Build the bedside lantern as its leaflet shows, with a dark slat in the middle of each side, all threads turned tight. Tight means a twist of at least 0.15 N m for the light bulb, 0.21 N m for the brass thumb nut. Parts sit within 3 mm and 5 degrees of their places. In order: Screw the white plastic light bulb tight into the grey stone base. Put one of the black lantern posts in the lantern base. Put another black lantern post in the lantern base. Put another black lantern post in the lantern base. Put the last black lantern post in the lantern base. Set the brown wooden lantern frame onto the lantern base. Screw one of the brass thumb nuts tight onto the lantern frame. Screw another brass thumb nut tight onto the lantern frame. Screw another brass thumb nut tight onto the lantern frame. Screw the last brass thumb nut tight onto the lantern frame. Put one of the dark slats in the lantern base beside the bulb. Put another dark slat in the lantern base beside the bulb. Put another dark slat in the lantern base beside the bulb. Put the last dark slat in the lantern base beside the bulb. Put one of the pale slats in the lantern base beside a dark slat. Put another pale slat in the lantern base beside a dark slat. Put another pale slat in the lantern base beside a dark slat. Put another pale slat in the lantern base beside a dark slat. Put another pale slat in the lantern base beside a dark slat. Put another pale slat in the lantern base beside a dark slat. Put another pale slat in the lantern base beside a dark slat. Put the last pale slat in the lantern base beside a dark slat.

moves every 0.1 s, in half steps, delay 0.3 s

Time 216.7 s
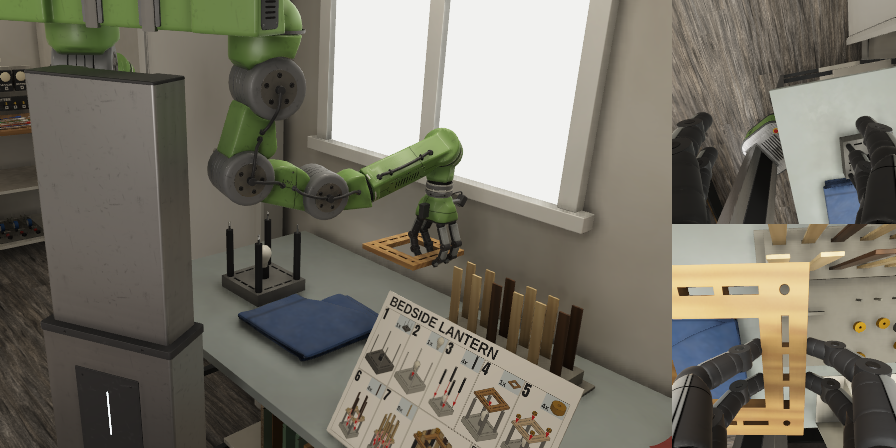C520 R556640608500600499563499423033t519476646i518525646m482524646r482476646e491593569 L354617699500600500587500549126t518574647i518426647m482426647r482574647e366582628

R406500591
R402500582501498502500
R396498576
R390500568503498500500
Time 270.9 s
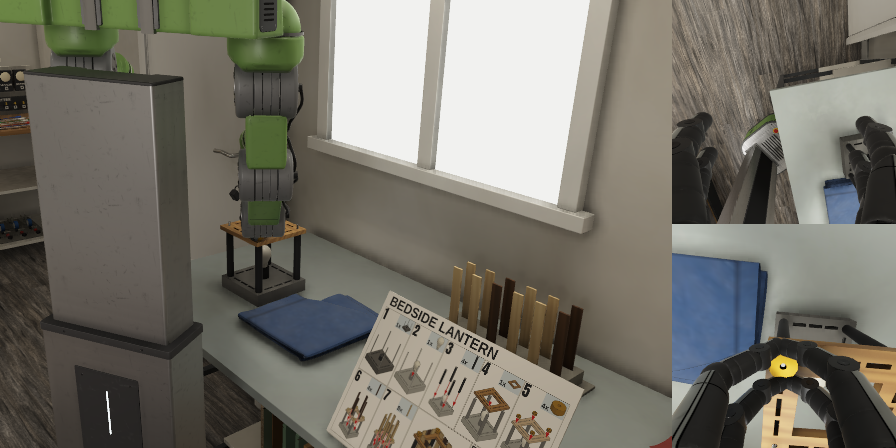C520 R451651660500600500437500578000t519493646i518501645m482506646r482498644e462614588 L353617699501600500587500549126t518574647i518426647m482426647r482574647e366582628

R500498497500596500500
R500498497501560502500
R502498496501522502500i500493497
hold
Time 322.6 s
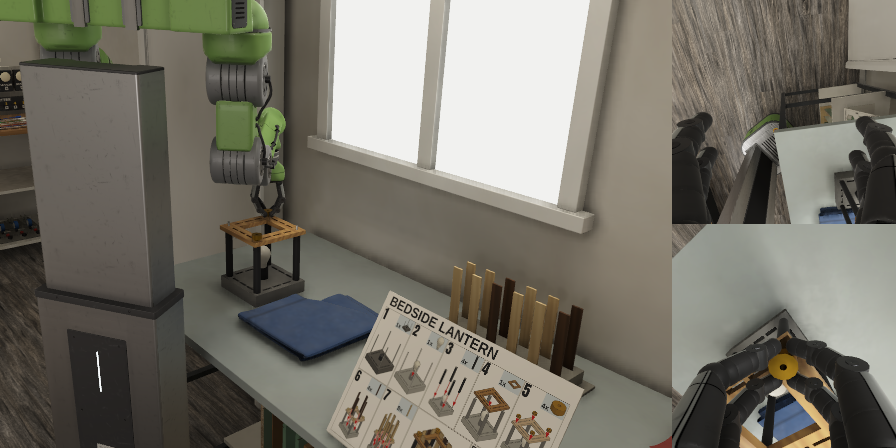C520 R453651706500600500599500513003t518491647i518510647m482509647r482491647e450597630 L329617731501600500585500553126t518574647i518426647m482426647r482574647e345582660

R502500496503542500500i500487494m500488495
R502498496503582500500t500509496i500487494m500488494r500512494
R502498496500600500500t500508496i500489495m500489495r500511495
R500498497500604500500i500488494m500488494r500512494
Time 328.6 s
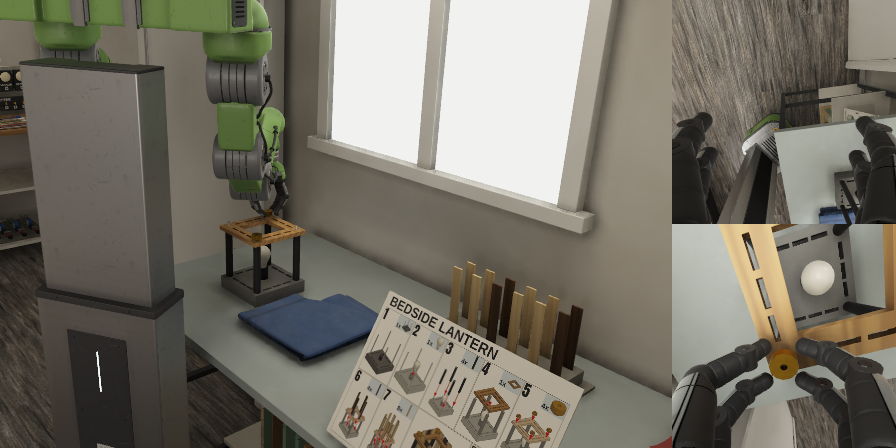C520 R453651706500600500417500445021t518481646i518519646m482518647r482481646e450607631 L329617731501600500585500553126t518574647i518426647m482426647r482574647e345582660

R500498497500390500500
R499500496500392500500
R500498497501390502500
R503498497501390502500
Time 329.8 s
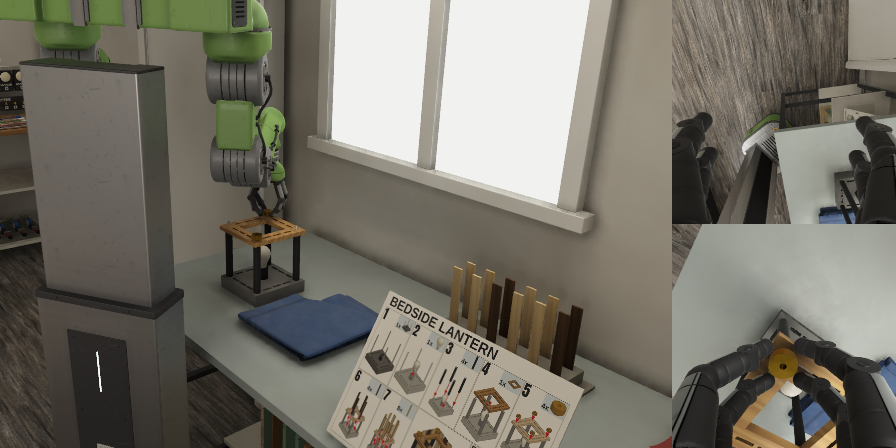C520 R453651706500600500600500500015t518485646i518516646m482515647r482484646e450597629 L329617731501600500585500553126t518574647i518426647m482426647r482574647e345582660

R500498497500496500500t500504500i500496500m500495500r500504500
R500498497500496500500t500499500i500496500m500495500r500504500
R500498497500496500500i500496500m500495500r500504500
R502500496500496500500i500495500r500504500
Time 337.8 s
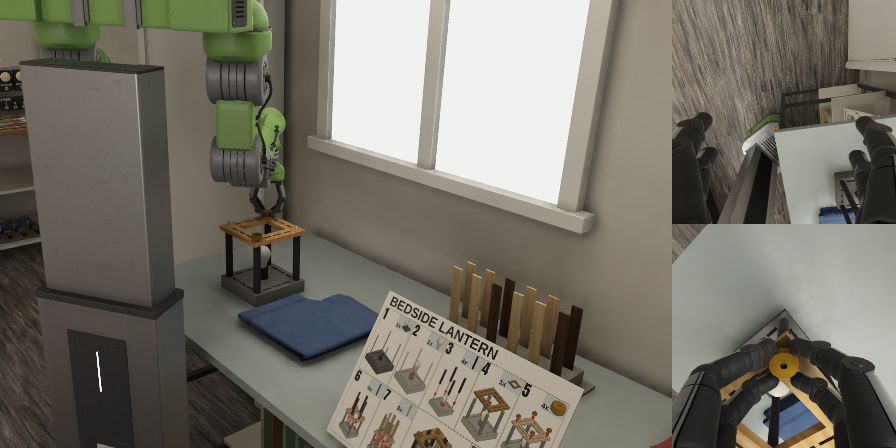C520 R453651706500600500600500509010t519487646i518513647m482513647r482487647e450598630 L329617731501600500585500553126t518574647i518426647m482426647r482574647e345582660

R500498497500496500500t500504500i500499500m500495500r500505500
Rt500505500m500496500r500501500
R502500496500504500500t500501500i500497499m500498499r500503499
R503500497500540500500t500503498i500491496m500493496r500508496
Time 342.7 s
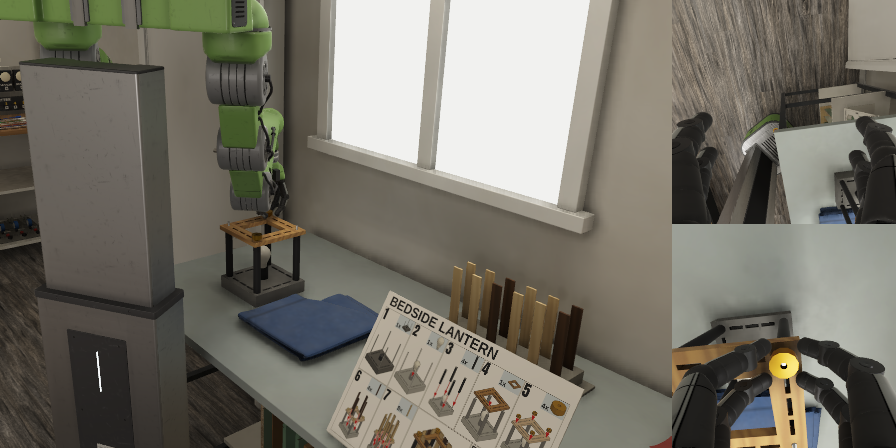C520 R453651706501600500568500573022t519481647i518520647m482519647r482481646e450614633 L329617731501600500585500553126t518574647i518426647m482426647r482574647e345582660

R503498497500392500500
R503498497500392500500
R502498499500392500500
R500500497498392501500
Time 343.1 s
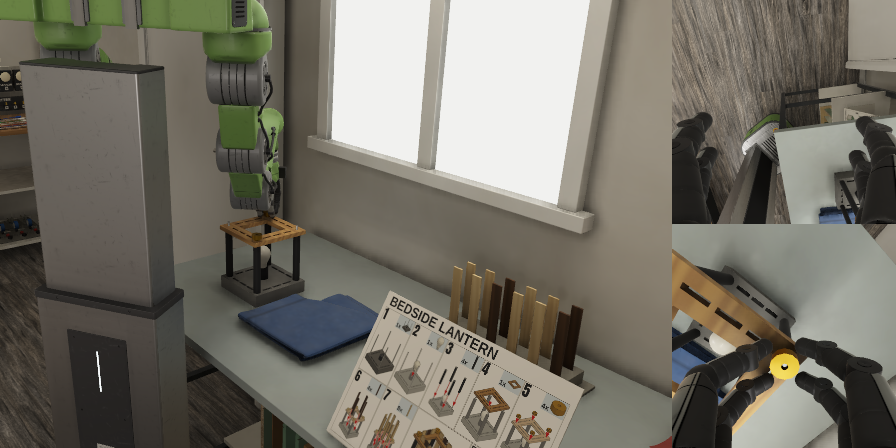C520 R453651706501600500504500600020t519482646i518518646m482518647r482482646e450613633 L329617731501600500585500553126t518574647i518426647m482426647r482574647e345582660

R500498497500392500500
R502498496500392500500
R500498497500392500500
R502500499500392500500
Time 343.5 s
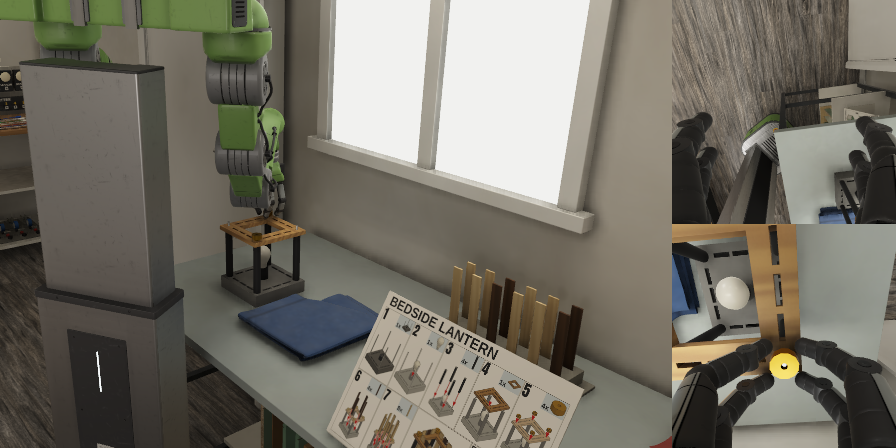C520 R453651706500600500423500564020t519482646i518518646m482518647r482482646e450611632 L329617731501600500585500553126t518574647i518426647m482426647r482574647e345582660

R500498497500392500500
R502498496500392500500
R500498497500392500500
R503500497500392500500
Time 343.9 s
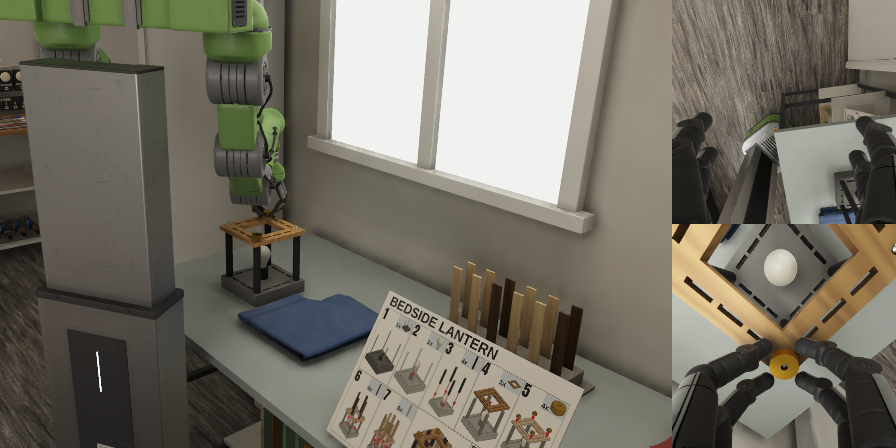C520 R453651706500600500401500488020t519482646i518518646m482518647r482482646e450609632 L329617731501600500585500553126t518574647i518426647m482426647r482574647e345582660

R502498499500392500500
R500498497500392500500
R500498497500392500500
R502500496501392502500
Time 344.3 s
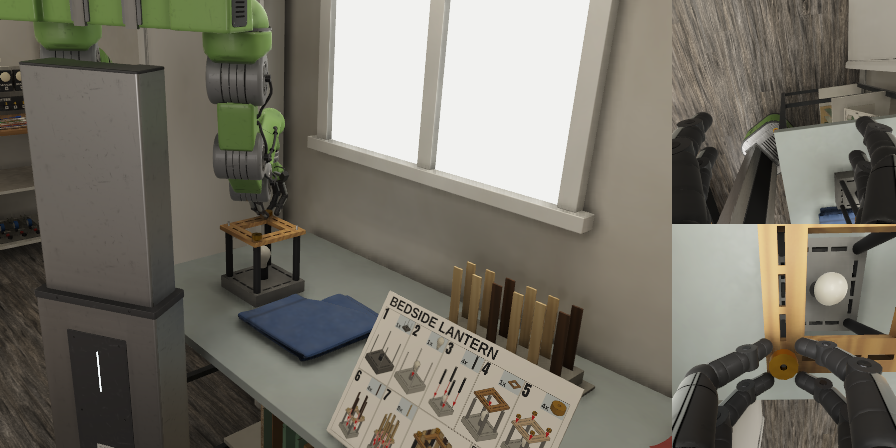C520 R453651706500600500441500419020t519482646i518518646m482518647r482482646e450607631 L329617731501600500585500553126t518574647i518426647m482426647r482574647e345582660

R502498496501392502500
R502498499500392500500
R502498499502392499500
R500498497500392500500
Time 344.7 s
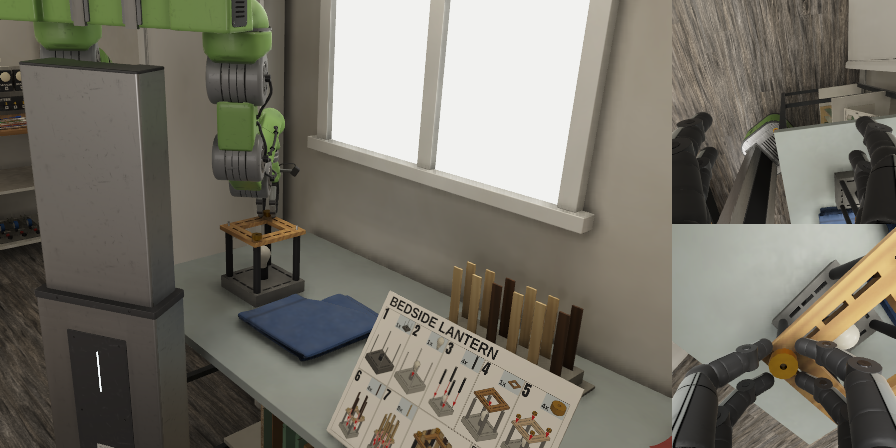C520 R453652706500600500508500400020t519482646i518518646m482518647r482482646e450605631 L329617731501600500585500553126t518574647i518426647m482426647r482574647e345582660

R500498497500392500500t500502500i500498500m500497500r500502500
R500498497501392502500t500505500i500496500m500495500r500504500
R502500496501400502500i500496500m500495500r500504500
R503500497500436500500t500505500i500496500m500495500r500504500
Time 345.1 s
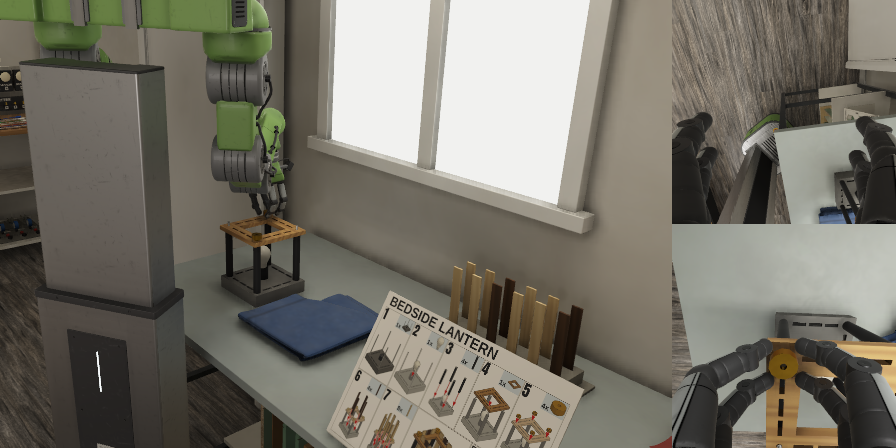C520 R453651706500600500578499438020t519482646i518518646m482518647r482482646e450602630 L329617731501600500585500553126t518574647i518426647m482426647r482574647e345582660

R502498499500474500500t500505500i500496500m500495500r500504500
R502498499500492500500t500505500i500496500m500495500r500504500
R502498496500496500500t500505500i500496500m500495500r500505500
R502498496500496500500t500505500i500495500m500494500r500505500
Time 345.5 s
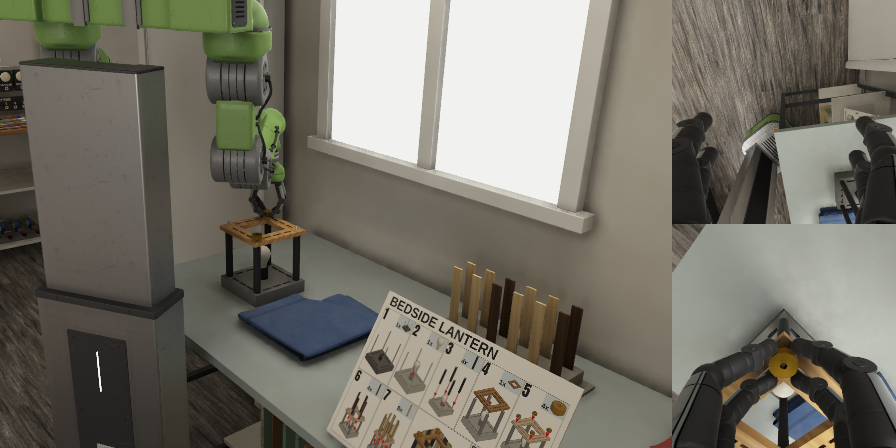C520 R453651706500600500600500502010t519488647i518514646m482513647r482487646e450599630 L329617731501600500585500553126t518574647i518426647m482426647r482574647e345582660

R502500496500496500500t500505499r500505500
R502500496500496500500t500504499i500498500r500505500
R502498496500504500500t500504498i500496498m500495497r500504498
R502500499500542500500t499507497i500491496m500490495r500509496
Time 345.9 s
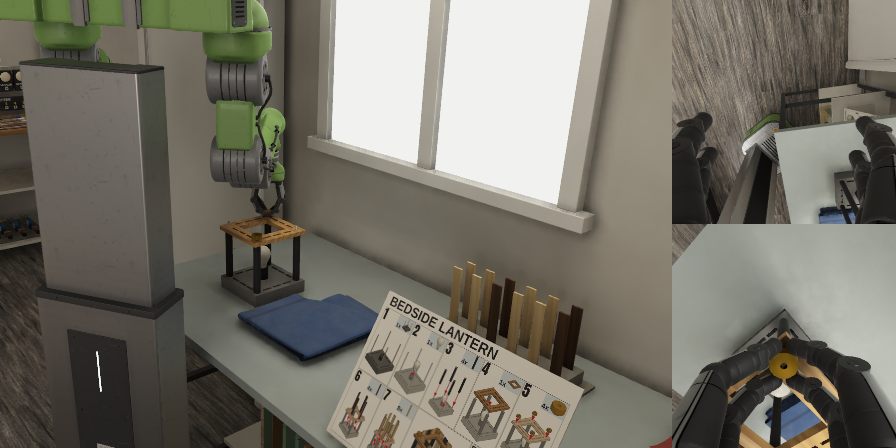C520 R453651706500600500600500506002t519492647i518510647m482508647r482491647e450599630 L329617731501600500585500553126t518574647i518426647m482426647r482574647e345582660

R502500499503586500500t499510495i500487494m500486493r500513493
R502498496503606500500i500487494
R502498496500610500500t500508496m500486493
R500498497500610500500
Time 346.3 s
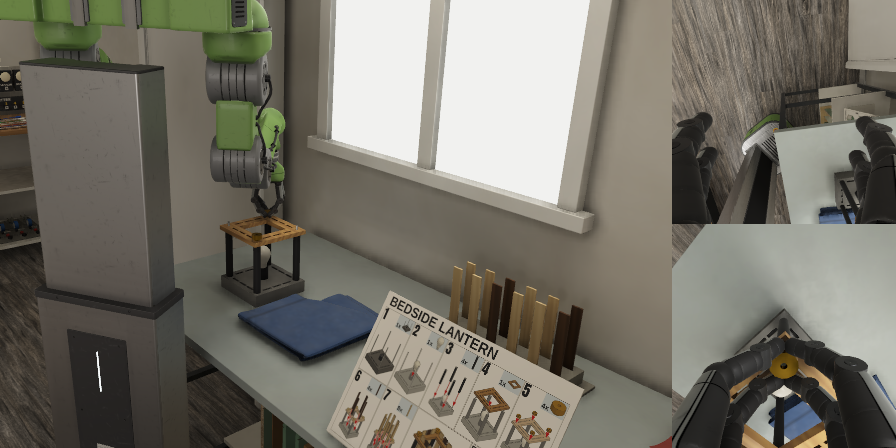C520 R453652706500600500599500486000t519495646i518507646m482506646r482494646e450600630 L329617731501600500585500553126t518574647i518426647m482426647r482574647e345582660

R500498497500610500500
R500496497500610500500m500489495
R502496499500610500500
R502496499500608500500
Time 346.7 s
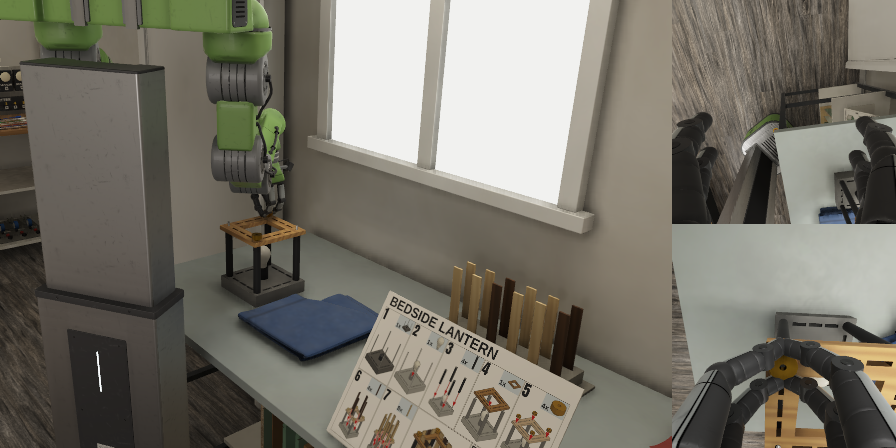C520 R453652706500600500557500418000t519497645i518504645m482503645r482495645e450603630 L329617731501600500585500553126t518574647i518426647m482426647r482574647e345582660

R503496497500608500500
R503498497500610500500
R503498497502610499500
R503496497502610499500
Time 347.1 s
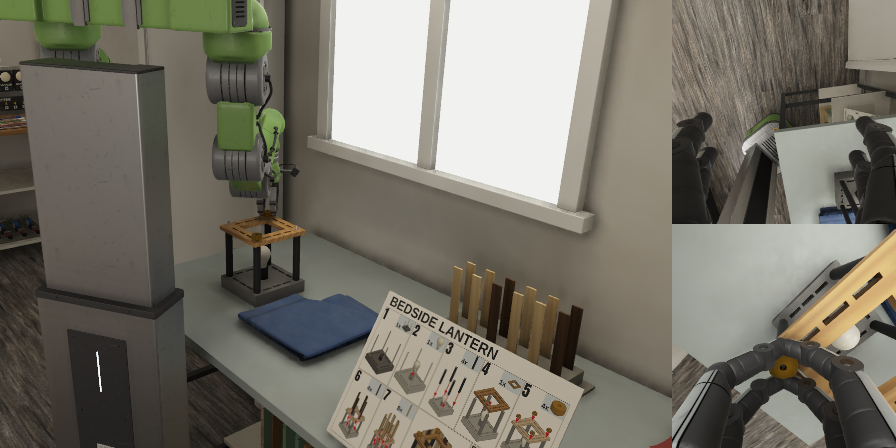C520 R453652706500600500488500401000t519497645i518504645m482503645r482495645e450605631 L329617731501600500585500553126t518574647i518426647m482426647r482574647e345582660

R503496497500610500500
R503498497501610502500
R503498497501610502500
R502496496500610500500t499507497
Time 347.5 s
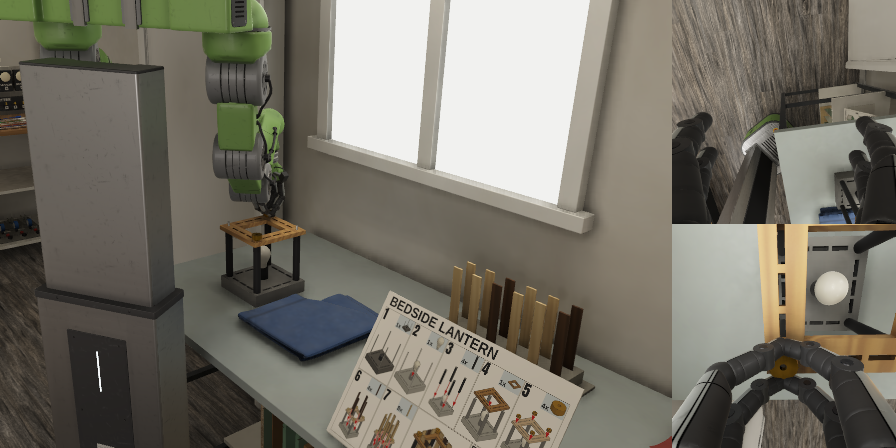C520 R453652706501600500414501450000t519497645i518504645m482503646r482496645e450609631 L329617731501600500585500553126t518574647i518426647m482426647r482574647e345582660

R502498496500610500500
R502498496500610500500
R502498496500610500500
R502498496500610500500m500485493
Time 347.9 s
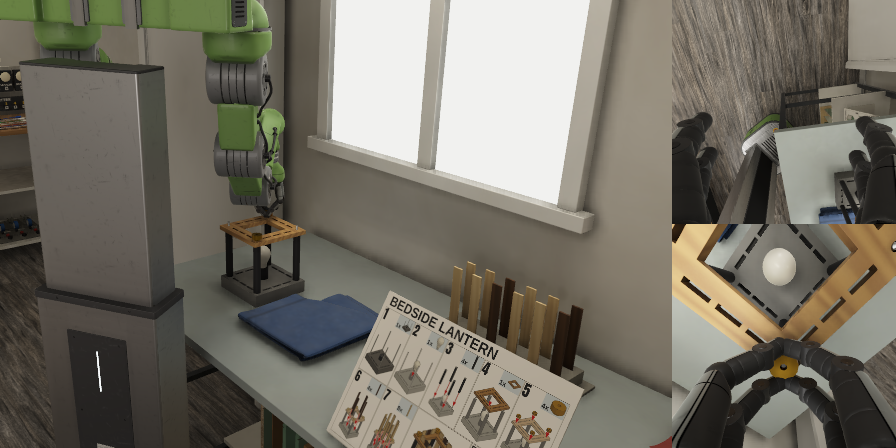C520 R453652706500600500402500519000t519496646i518504645m482504646r482497645e450610632 L329617731501600500585500553126t518574647i518426647m482426647r482574647e345582660

R502498496501610502500
R502498496501610502500
R502498496500604500500
R502498496500566500500
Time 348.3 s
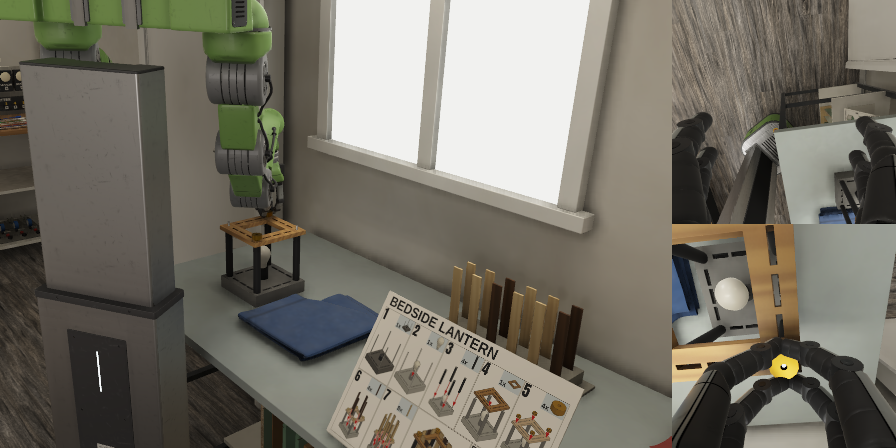C520 R453652706500600500456500590000t519494647i518503644m482508647r482499644e450613633 L329617731501600500585500553126t518574647i518426647m482426647r482574647e345582660

hold
hold
Ri500494497
Rm500482492
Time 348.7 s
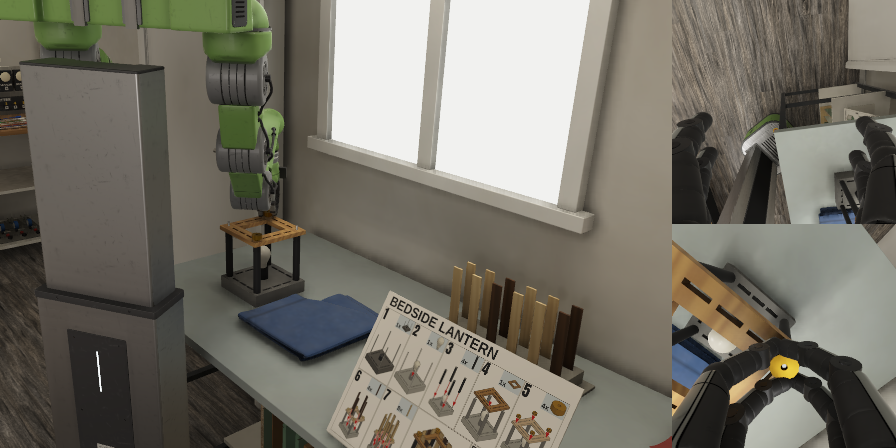C520 R453652706500600500514500599000t519491648i518501644m482510648r482501643e450614633 L329617731501600500585500553126t518574647i518426647m482426647r482574647e345582660

Rt499506496i500501499m500489495r500498500
Rt499493499i500514502m500504498r500485503
Rt500485499i500523503m500514499r500476504
Rt500486499i500526503m500514499r500472504
Rt500487500i500530504m500512500r500467505
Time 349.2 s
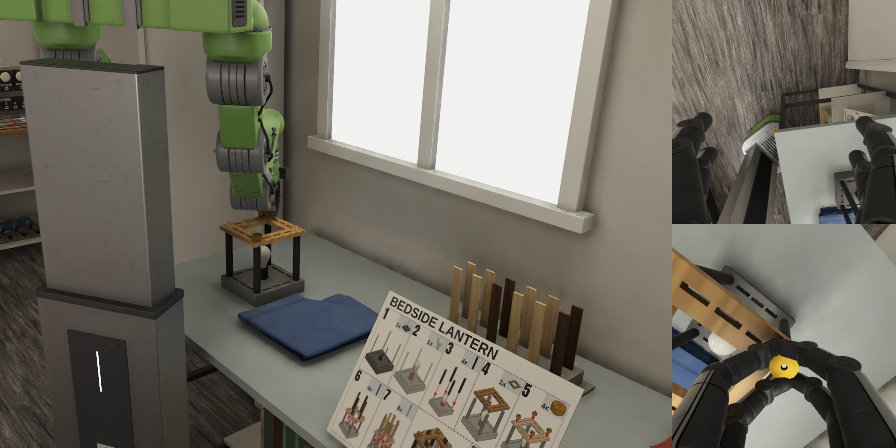C520 R453652706500600500513500599000t519490647i518501644m482510648r482501643e450614633 L329617731501600500585500553126t518574647i518426647m482426647r482574647e345582660

Rt500489501i500533505m500506500r500463506
Rt500496501i500513502r500484502
R502500499500494500500t500501500i500499500r500501500
R508500501500460500500i500494500r500507500
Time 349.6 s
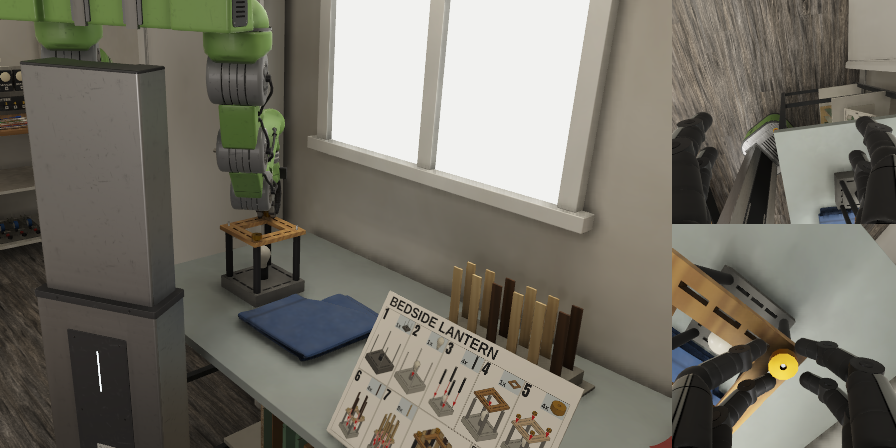C520 R453652706500600500514500599032t518475646i518523646m482524646r482477646e450613633 L329617731501600500585500553126t518574647i518426647m482426647r482574647e345582660

R517500504500424500500t500502500i500494500
R518498508500408500500
R516498513500404500500r500502500
R506498513500402500500
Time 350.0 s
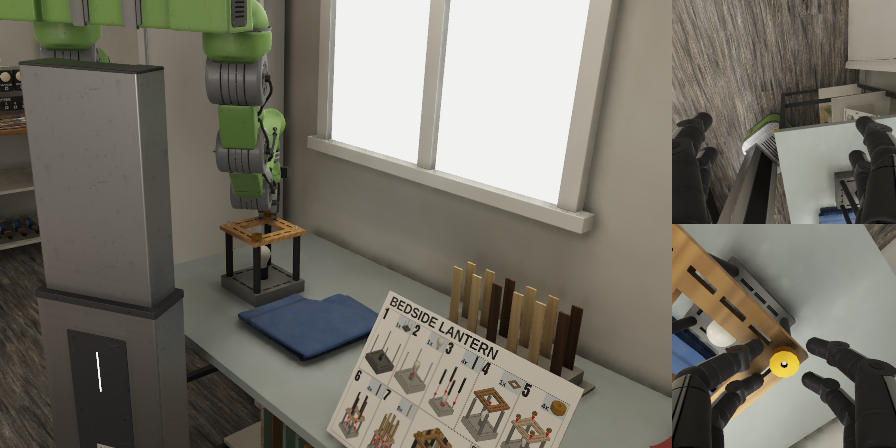C520 R454652706500600500494500600037t518475646i518528646m482525646r482472647e450613633 L329617731501600500585500553126t518574647i518426647m482426647r482574647e345582660

R497498508500410500500
R494498502502444499500
hold
hold
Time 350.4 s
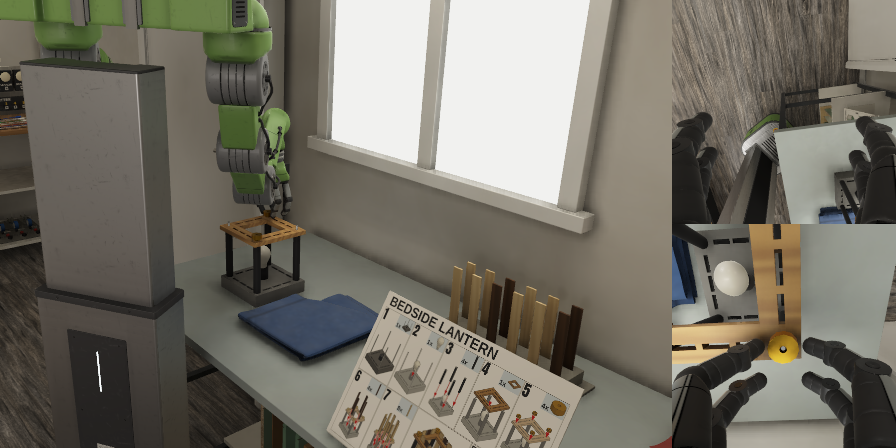C520 R456652710500600500424500565034t518475647i518525647m482525646r482475647e451610636 L329617731501600500585500553126t518574647i518426647m482426647r482574647e345582660

R502498499500500500500
hold
hold
hold
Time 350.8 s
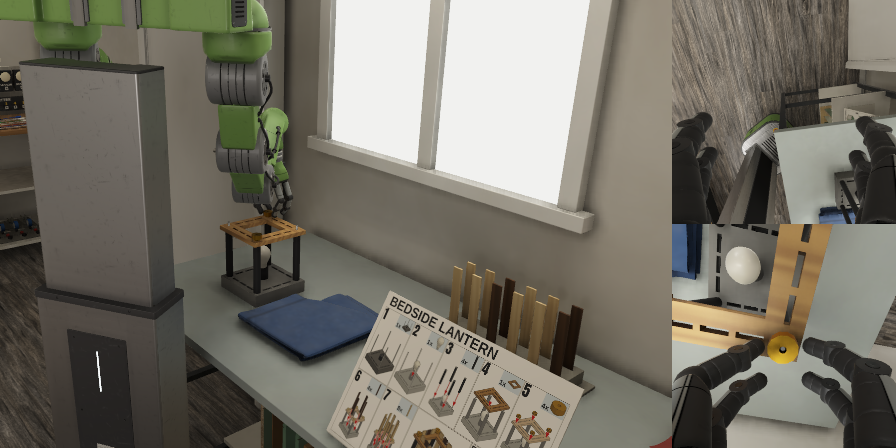C520 R455652710501600500419500558034t518475647i518525647m482525646r482475647e451610636 L329617731501600500585500553126t518574647i518426647m482426647r482574647e345582660

Rt500503500i500497500m500498500r500503500
Rt500505500i500495500m500495500r500505500
Rt500505500i500495500r500505500
Rt500505500i500495500m500495500r500505500
Rt500501500i500495500m500495500r500505500
Rt500499500i500495500r500505500
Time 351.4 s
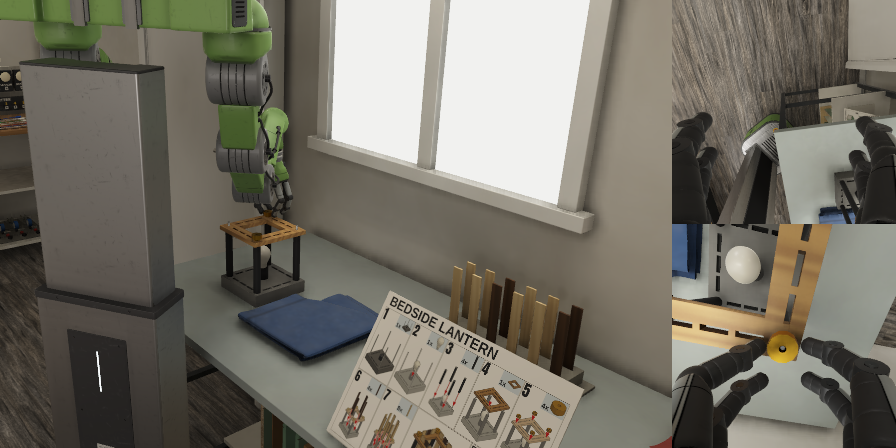C520 R455652710501600500419500558028t518479647i518522647m482522646r482478647e451610636 L329617731501600500585500553126t518574647i518426647m482426647r482574647e345582660

Ri500500499m500495500r500505500
Ri500500499m500495500r500505500
Rr500505500
Rm500495500r500505500
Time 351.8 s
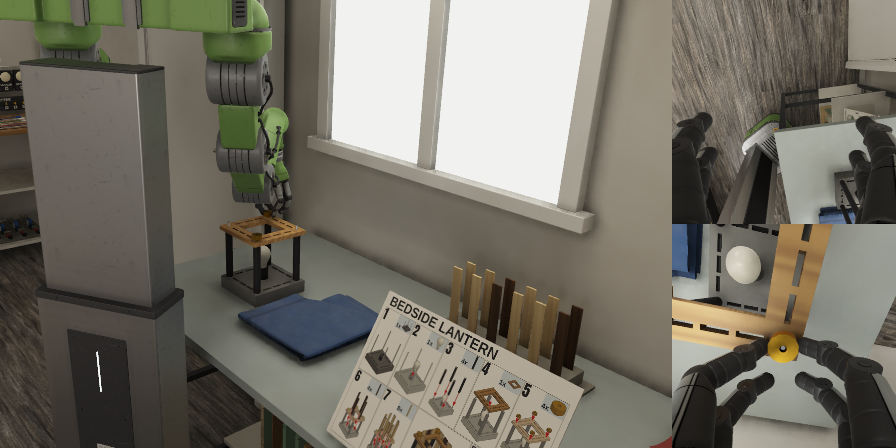C520 R455652710500600500419500558024t518479647i518519647m482518646r482483647e451610636 L329617731501600500585500553126t518574647i518426647m482426647r482574647e345582660

Rm500495500r500505500
Rm500495500r500505500
Rm500495500r500505500
Rt500501500i500501500m500495500r500504500
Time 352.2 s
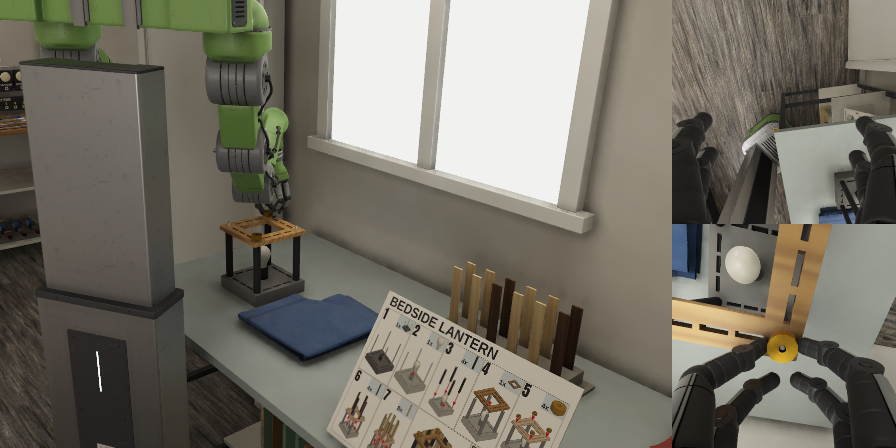C520 R455652710501600500419500558025t518478647i518520646m482512647r482489647e451610636 L329617731501600500585500553126t518574647i518426647m482426647r482574647e345582660

Rt500506498i500494498m500494497r500507497
Rt500517493i500478491m500479488r500522487
Rt500526488i500465482m500467478r500534477
Rt500528486i500462479m500465475r500536474
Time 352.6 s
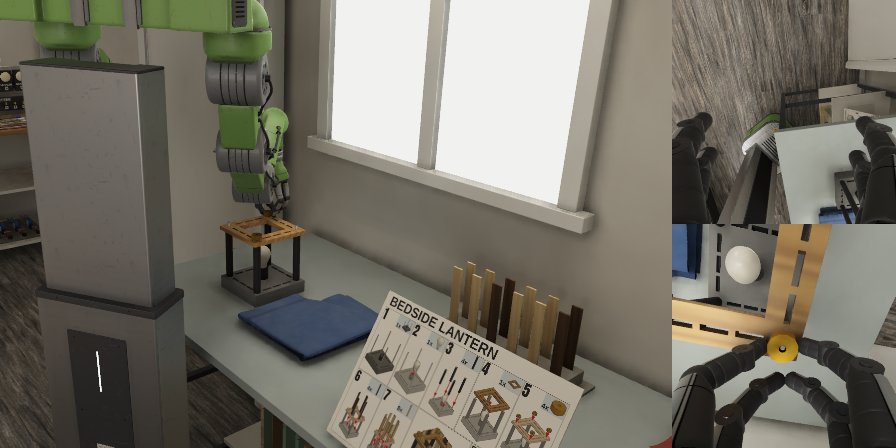C520 R455652710501600500419500558025t518479647i518520646m482507647r482493647e451610636 L329617731501600500585500553126t518574647i518426647m482426647r482574647e345582660

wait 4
R500496497
hold
hold
R503494495500526500500
R506494492501552502500
R508494491501562502500
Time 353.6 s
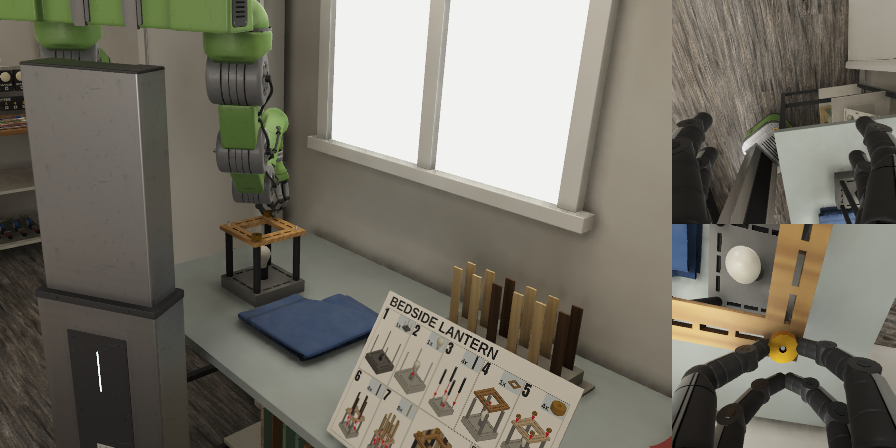C520 R456652710501600500419500558020t518482646i518517645m482505645r482496646e451610636 L329617731501600500585500553126t518574647i518426647m482426647r482574647e345582660

R506494492500560500500
R505494493500540500500
hold
hold
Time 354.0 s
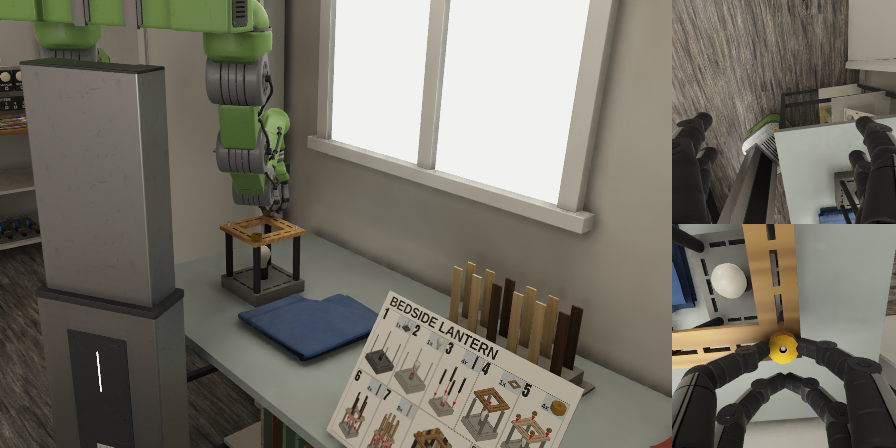C520 R457652709501600500448500586020t517482646i518517646m482505645r482496646e451611635 L329617731501600500585500553126t518574647i518426647m482426647r482574647e345582660

R503496495498528501500
R502496490498554501500
R504494489500564500500
R504494489501562502500
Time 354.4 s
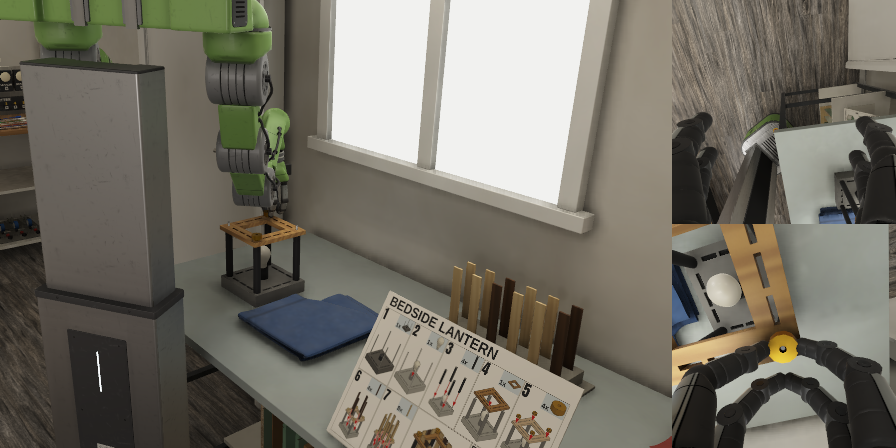C520 R457652708501600500455500590020t517482646i518518646m482505645r482496645e451612634 L329617731501600500585500553126t518574647i518426647m482426647r482574647e345582660

R501496492501540502500i499462479
Ri498462478
Ri498462478
Rt501526487i498462478
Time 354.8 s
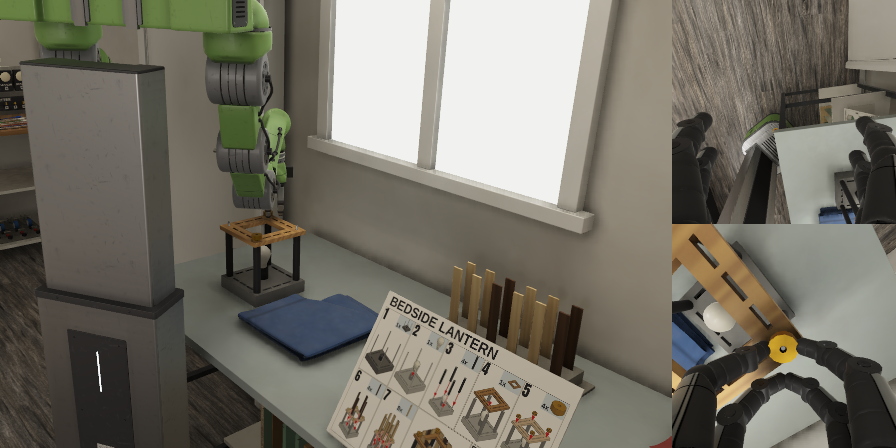C520 R457652707500600500498500600020t517482646i518518646m482505645r482496646e452613633 L329617731501600500585500553126t518574647i518426647m482426647r482574647e345582660

Ri498462478
Ri498462478
R500496494500510500500i498462478
R499496490500532500500i498462478
R498496489500554500500i498462478
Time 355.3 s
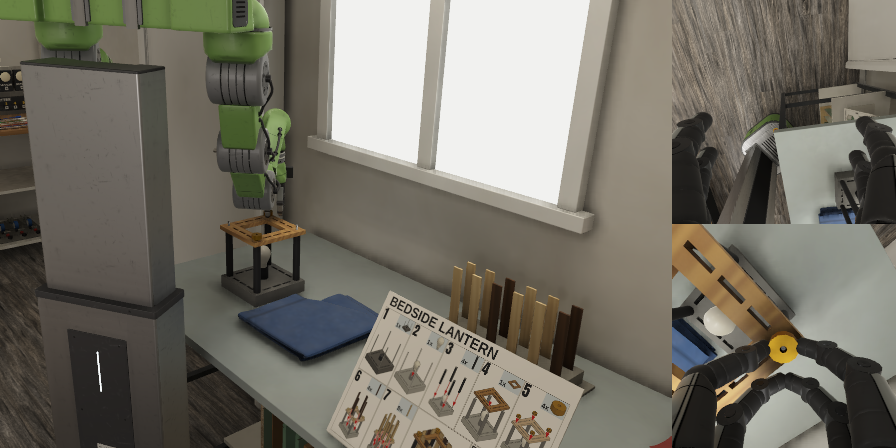C520 R457652707500600500499500600020t517482646i518518646m482505645r482496645e452613633 L329617731501600500585500553126t518574647i518426647m482426647r482574647e345582660

R497496487498562501500i498462478
R497496487500556503500i498462478
R498496491501534502500i498462478
Ri497462478
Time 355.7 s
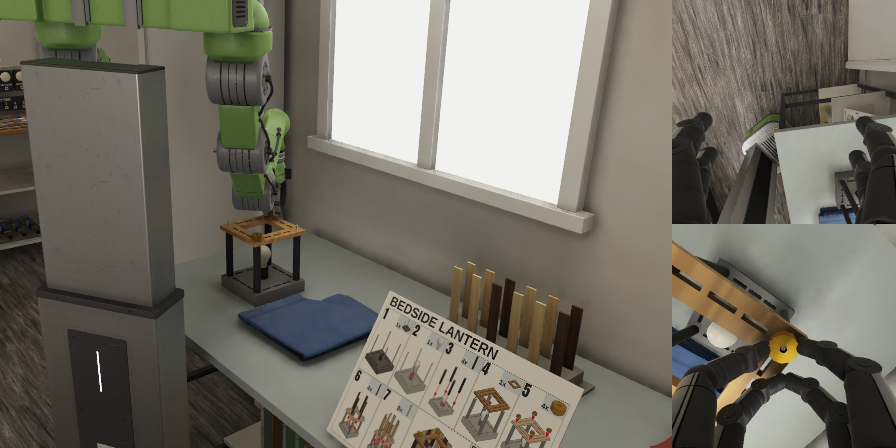C520 R457652705501600500531500595020t517482646i518518646m482505645r482496645e452614632 L329617731501600500585500553126t518574647i518426647m482426647r482574647e345582660

Ri497462478
Ri497462478
Ri497462478
Ri497462478
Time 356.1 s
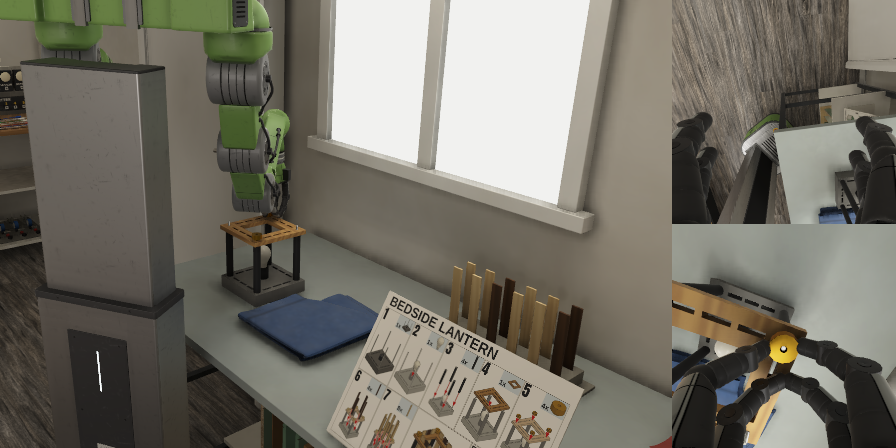C520 R457652705501600500545500589020t517482646i518518646m482505645r482496645e452614632 L329617731501600500585500553126t518574647i518426647m482426647r482574647e345582660

R496496493500508500500i497462478
R497496490500524500500i497462478
R495496488500534503500i497462478
R494496490500538503500t502525488i497461478 L499498496
R495496491500530500500i496461477
R496496493500514500500i496461477
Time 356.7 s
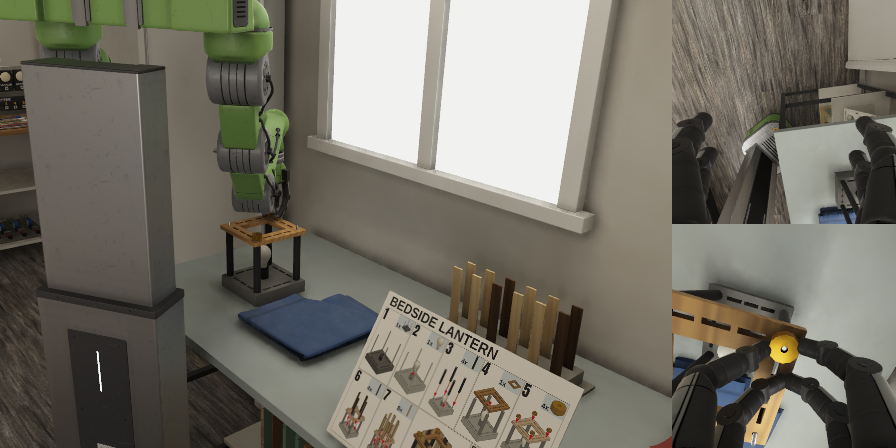C520 R457652705501600500555499584020t517483646i518519646m482505645r482496645e451615631 L329617731501600500585500553126t518574647i518426647m482426647r482574647e345582660

Ri496461477
Ri496461477
Ri496461477
Ri496461477
